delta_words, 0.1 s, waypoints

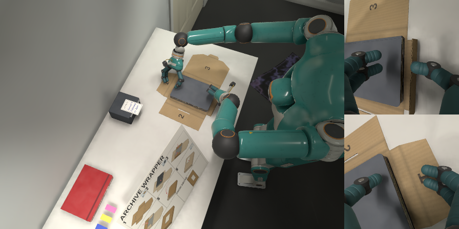R -27 1211 766, -23 80 -56, -67 29 68, 61, tips 0 -39 137, 12 37 138, -12 42 138. L 207 1182 685, -8 78 62, 82 40 -41, 42, tips 0 21 128, 12 -38 138, -12 -37 138. Base. Camera 1239, -2 90 44, 100 2 0

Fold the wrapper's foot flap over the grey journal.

R right 2 down 15 away 3 tipright 2 open 9t500499500i500500500m500516503 L left 4 down 32 near 4 tipnear 1 ccw 1 tipright 1 open 20t500521508i500501500m500500500 B500500500
